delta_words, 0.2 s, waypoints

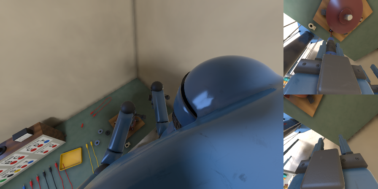R 96 750 417, 0 100 0, 4 0 100, 52. L -75 737 264, 0 100 0, 37 0 93, 30. Base. Camera 951, 0 83 56, 100 0 0

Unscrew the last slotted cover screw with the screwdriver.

R right 0 L down 1 away 1 ccw 30 close 10 B500500500
